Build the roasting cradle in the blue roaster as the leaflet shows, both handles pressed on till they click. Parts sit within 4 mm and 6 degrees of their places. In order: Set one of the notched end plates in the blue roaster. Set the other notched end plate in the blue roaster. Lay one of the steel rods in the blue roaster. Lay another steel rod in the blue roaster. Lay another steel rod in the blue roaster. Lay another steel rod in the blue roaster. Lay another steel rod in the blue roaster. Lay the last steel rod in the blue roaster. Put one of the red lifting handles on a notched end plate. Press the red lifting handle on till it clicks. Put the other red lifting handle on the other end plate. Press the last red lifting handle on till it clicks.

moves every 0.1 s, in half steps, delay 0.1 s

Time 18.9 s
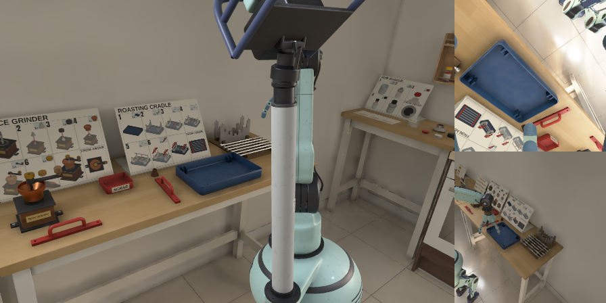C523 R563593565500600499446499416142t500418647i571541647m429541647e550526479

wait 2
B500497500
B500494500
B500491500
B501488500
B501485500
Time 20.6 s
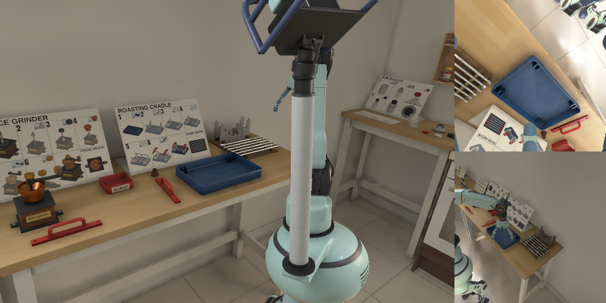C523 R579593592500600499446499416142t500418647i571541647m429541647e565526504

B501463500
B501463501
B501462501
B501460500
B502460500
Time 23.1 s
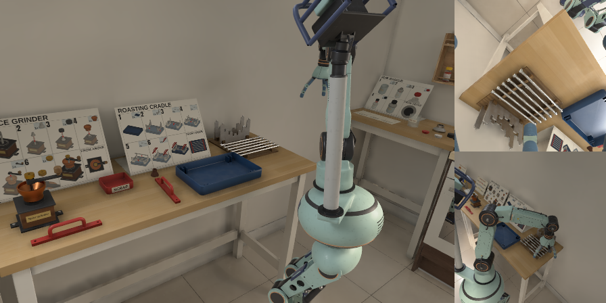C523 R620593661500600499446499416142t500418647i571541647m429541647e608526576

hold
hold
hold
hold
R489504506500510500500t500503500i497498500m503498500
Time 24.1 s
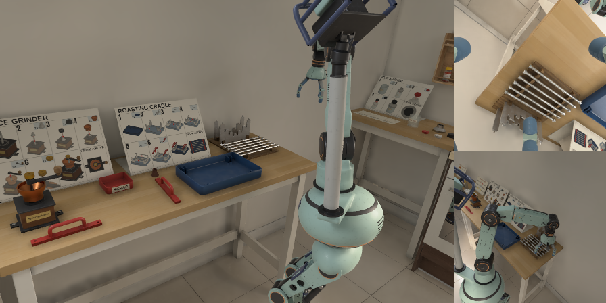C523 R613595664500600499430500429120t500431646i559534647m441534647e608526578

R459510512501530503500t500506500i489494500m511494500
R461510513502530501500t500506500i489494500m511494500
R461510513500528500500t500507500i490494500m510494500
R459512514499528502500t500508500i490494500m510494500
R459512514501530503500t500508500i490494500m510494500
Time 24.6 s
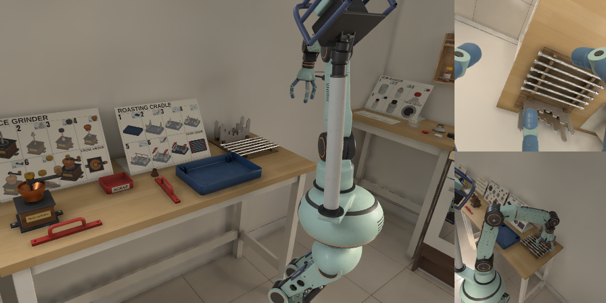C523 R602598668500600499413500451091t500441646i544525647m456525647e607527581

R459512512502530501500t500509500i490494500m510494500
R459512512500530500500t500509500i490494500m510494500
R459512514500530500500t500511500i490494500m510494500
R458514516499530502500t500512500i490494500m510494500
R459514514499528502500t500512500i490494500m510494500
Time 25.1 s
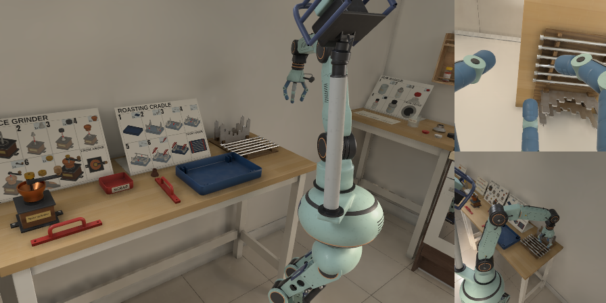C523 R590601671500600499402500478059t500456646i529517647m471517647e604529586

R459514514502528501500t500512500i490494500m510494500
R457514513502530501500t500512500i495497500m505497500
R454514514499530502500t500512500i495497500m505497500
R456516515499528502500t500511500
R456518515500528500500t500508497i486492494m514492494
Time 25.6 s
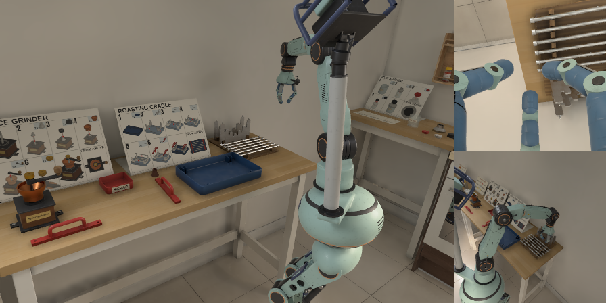C523 R578605675500600499400500506030t500474647i519511647m481511647e601531592

R456516515502530501500t500504500i499499500m501499500
R454518514502530501500t500510496i487493493m513493493
R454518514499528502500t500520490i479488485m521488485
R453520516499530502500t500499501i505503502m495503502
R451522517502530501500
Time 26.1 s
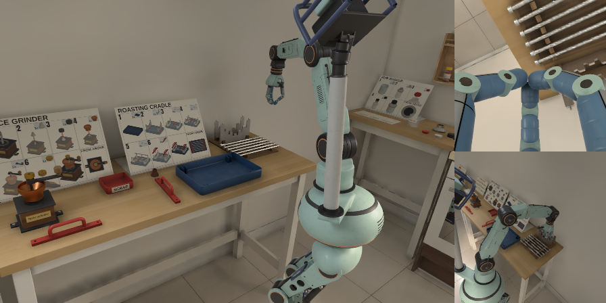C523 R566610679500600499406500534000t500490641i506502640m494502640e596535598

R451522517502530501500t500490505
R449524516500530500500
R448526518499530502500
R446528517501528503500
R443532518502528501500
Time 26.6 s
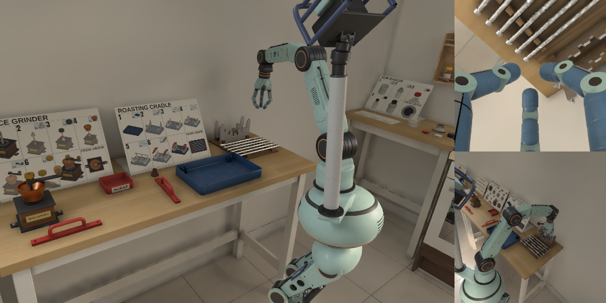C523 R552617684500600500420500559023t500480646i517510646m483510646e590541606

R441536519500528500500
R436542521499528502500
R435548523501526503500
R437554522502518501500
R441560519500510500500
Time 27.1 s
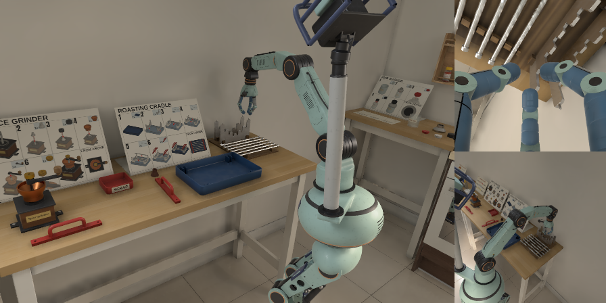C523 R535628690500600500437500578024t500480646i517510646m483510646e580552615

R449568516
R457572513501502503500
R472566509
R487552505
R495530502
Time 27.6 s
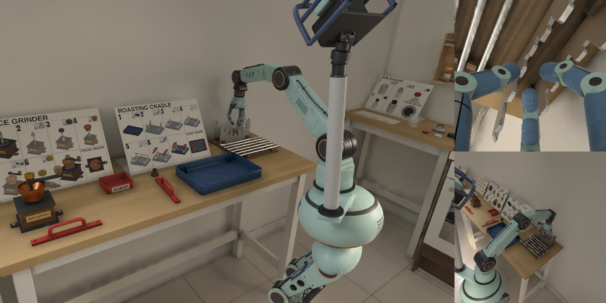C523 R523646693500600499440500580024t500480646i517510646m483510646e572565623

hold
R500500500
hold
R500504500
R496522498
R493544497499500497500
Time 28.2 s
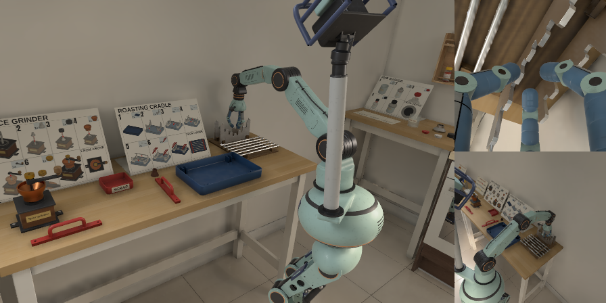C523 R523649693499600500440500580024t500480646i517510646m483510646e571567623

R495550498
R496546500500498500500
R498544499
R500536500
R500520500
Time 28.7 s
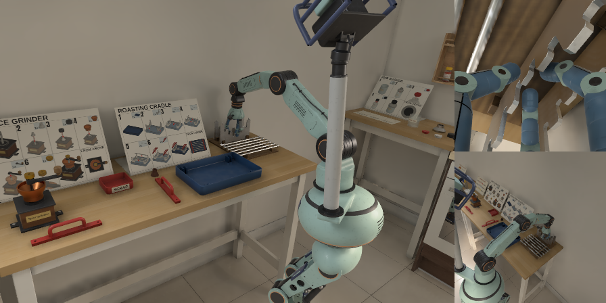C523 R522661693500600499439501579024t500480646i517510646m483510646e569572625

hold
R500500500
hold
Rt500505500i496498500m504498500
hold
Ri496498500m504498500
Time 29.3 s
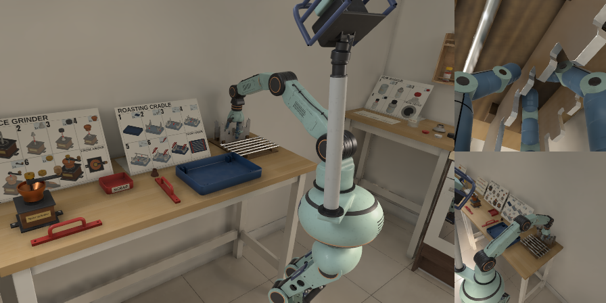C523 R522664693500600499439501579020t500482646i516509647m484509647e568572626

Rt500505500i496498500m504498500
Rt500505500i496498500m504498500
Rt500501500i496498500m504498500
Rt500498500i496497500m504497500
Ri495497500m500499500
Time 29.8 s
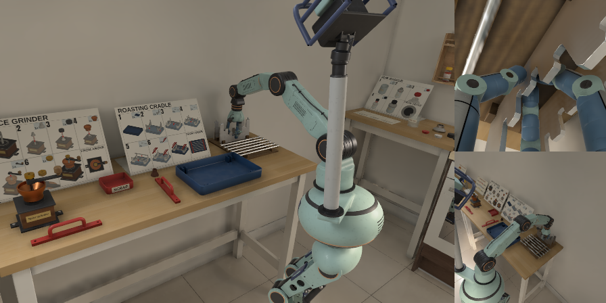C523 R522664693500600499439501579010t500486647i511507647m489507647e568572626

Ri495497500
Ri495497500
Rt500507497i493495495m508495496
Rt500518490i480487483m523487484
Rt500528482i470482469m533481471
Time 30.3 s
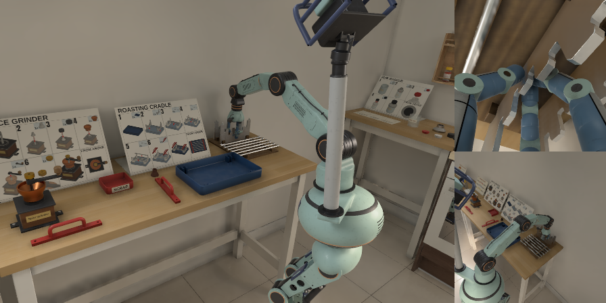C523 R522664693500600499439501579004t500486647i505504646m492505646e568572626

Rt500530480i468481467m533481468
R500496500m532482469
R500484500t500528481i469481468
R500472500
R500478500
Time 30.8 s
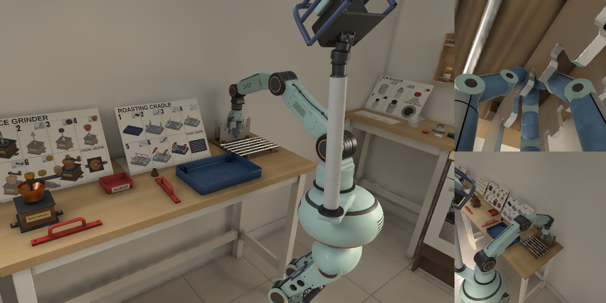C523 R521662693500600500439501579000t500488645i504504645m494504645e568572625

hold
R500496500
hold
hold
hold
R498480495
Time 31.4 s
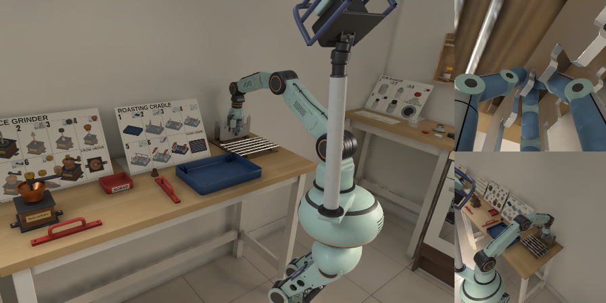C523 R522660693500600499439501579000t500488645i504504645m494504645e569571625

R496460485500496500500
R486454459500486500500
R475460429500474500500
R466468410501468498500
R464474400501466498500
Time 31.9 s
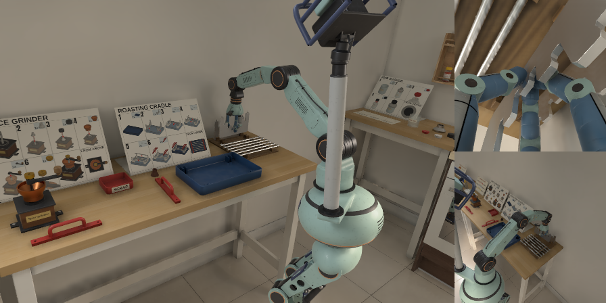C523 R518652684500600500431500573000t500488645i504504645m494504645e569563618

R464482400500464500500
R465484399498464499500
R463486398499464497500
R463490398500464500500
R464492396500462500500
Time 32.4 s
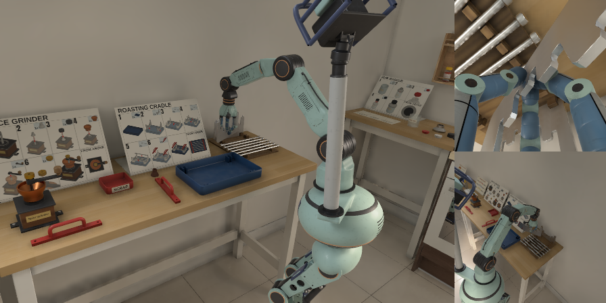C523 R509647657501600501411500546000t500488645i504504645m494504645e568551602

R464492396500462500500
R463492398498464499500
R464494400498466499500
R463496398500464500500
R463498398500464500500
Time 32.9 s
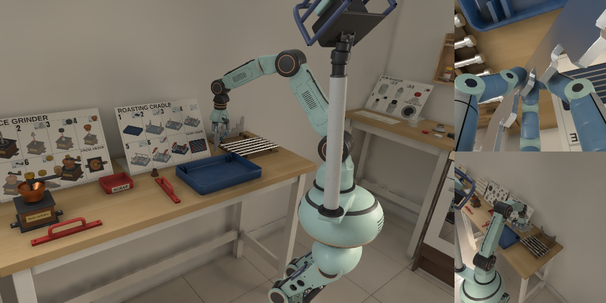C523 R499645629501600502401501512000t500488645i504504645m494504645e567544589

R463498398500464500500
R464500396500462500500
R464500396500462500500
R463500398500464500500
R464502400499464502500
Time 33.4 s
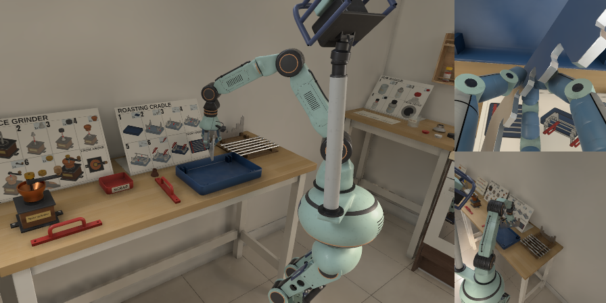C523 R489645600500600503403501477000t500488645i504504645m494504645e564543578

R464506400497464501500
R464508400498466499500
R465512403500466500500
R474516422499472502500
R482516448499482502500
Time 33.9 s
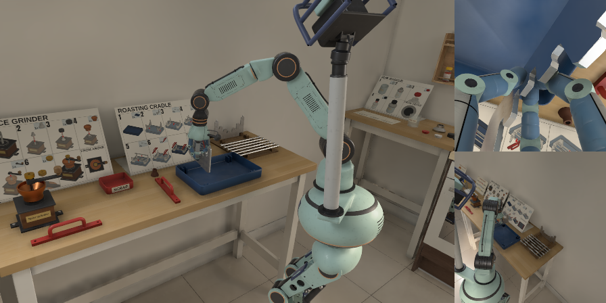C523 R479647573499600503416501446000t500488645i504504645m494504645e558546568

R490510474499490502500
R497502492
hold
R502498501
R502500501
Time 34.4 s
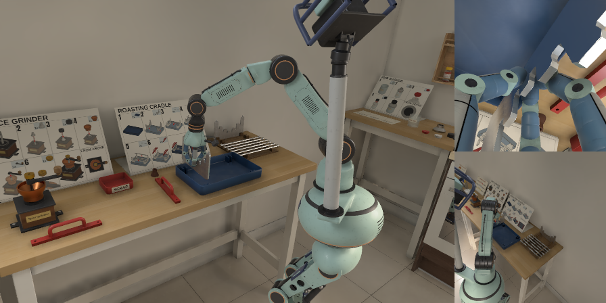C523 R477650565498600503421500439000t500488645i504504645m494504645e556547566

R504510500500498500500
R506522501502498501500
R504526500502498501500
R503522499
R503520499
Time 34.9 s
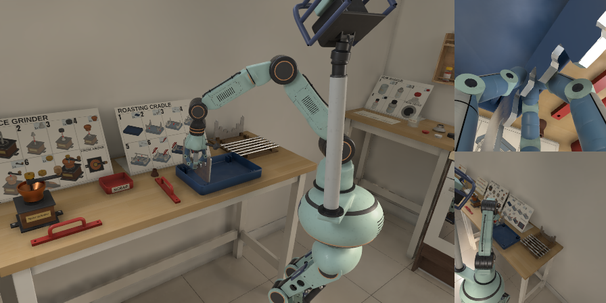C523 R478654565497600504422500438000t500488645i504504645m494504645e555548566

R503518499
R501518498498500499500
R500520500497500497500
R499522502495500496500
R499522502495500496500
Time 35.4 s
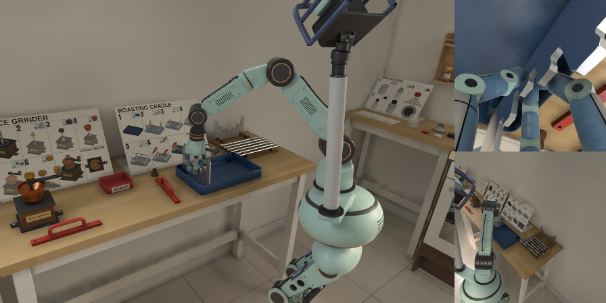C523 R478660565498600502422500438000t500488645i504504645m494504645e552550566

R499520502496500498500
R499516502498500499500
hold
hold
hold
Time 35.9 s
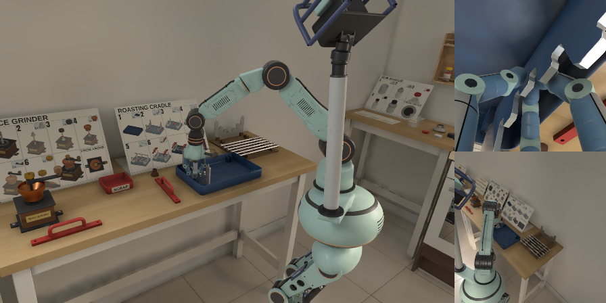C523 R478665565501600500422500438000t500488645i504504645m494504645e550553567

R500502500t500515492i482489486m518489487
Rt500499500i499500500m501500500
Rt500498500i502501500m498501500
Rt500496500i503502500m497502500
Rt500493500i509505500m493504500
R502500501t500491500i511505500m492504500
Rt500496501i510504501m493503501
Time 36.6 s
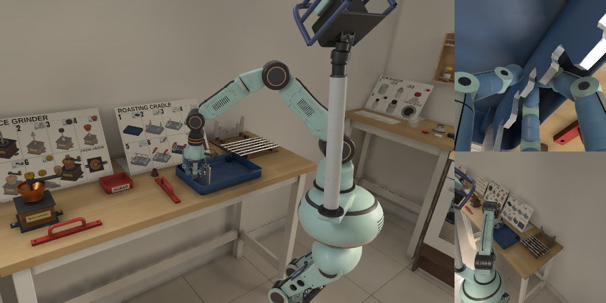C523 R478665565501600500422500438013t500482646i509507645m489507645e549553567

Rt500500501m495502501
R500488500
R500468500
R501448503500502500500
R503440508
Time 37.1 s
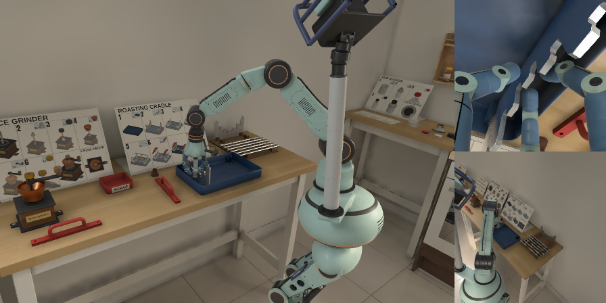C523 R478660566501600500422500438024t500480647i517510646m483510646e551552567

R507436527500508500500
R515436555500518500500
R521442580497526501500
R526450593497532501500
R528462598499534502500
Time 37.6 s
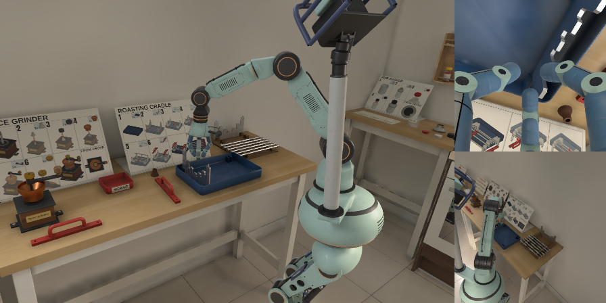C523 R481643579499600499413499451024t500480647i517510646m483510646e560545571

R527470600502534501500
R528476603500534500500
R528480603499534502500
R529486605502534501500
R528488603502534501500
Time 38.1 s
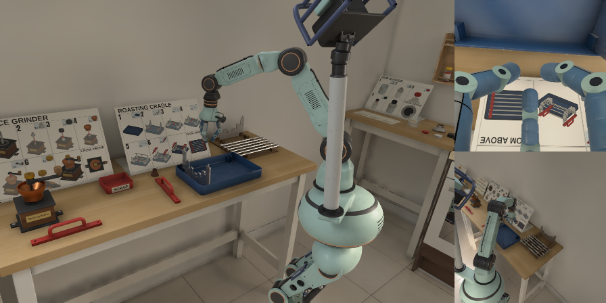C523 R489636607497600498402497481024t500480647i517510646m483510646e567542580

R528490605502536501500
R529494605501536503500
R529496605501534503500
R529496607502534501500
R528500605502536501500
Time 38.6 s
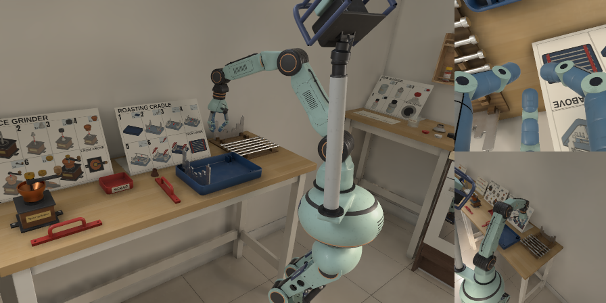C523 R497634636495600500401496514024t500480647i517510646m483510646e569544590

R529502605502536501500
R529506605502534501500
R528508603504534502500
R529510605504536502500
R528512605503536503500
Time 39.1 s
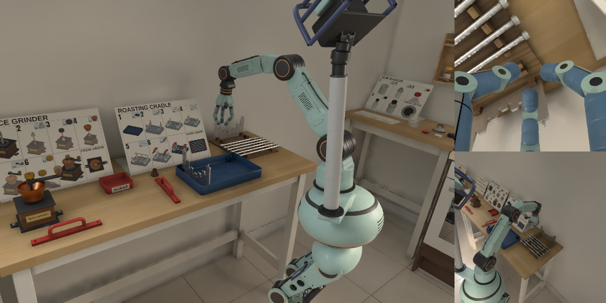C523 R504635665495600502412494546024t500480647i517510646m483510646e568551604

R528518605503534503500
R527522600502534501500
R527530600502534501500
R525538595504530502500
R521544575504524502500
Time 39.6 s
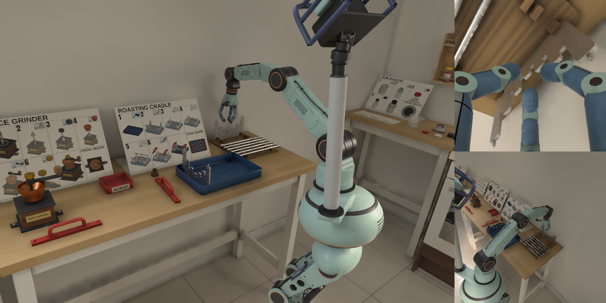C523 R512642693495600505431493572024t500480647i517510646m483510646e568566620

R514548548502516501500
R506538525502508501500
R501516507502504501500
hold
hold
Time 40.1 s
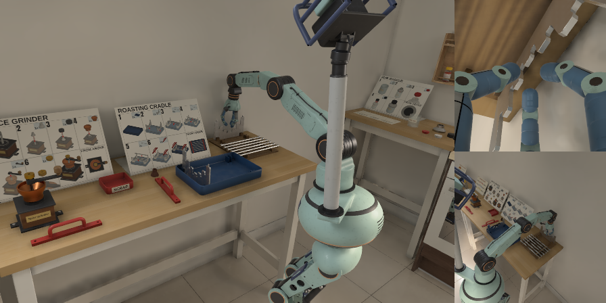C523 R514650703495600506440492579024t500480647i517510646m483510646e567578628

hold
R497522503
R496542505
R496546505
R497540503
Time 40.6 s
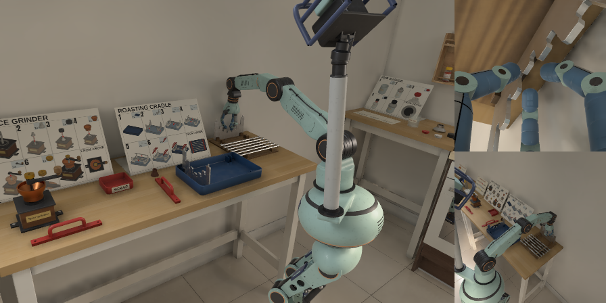C523 R514656703495600507440492579024t500480647i517510646m483510646e567580629

R499538502
R499532502
R499520502
hold
R500500500
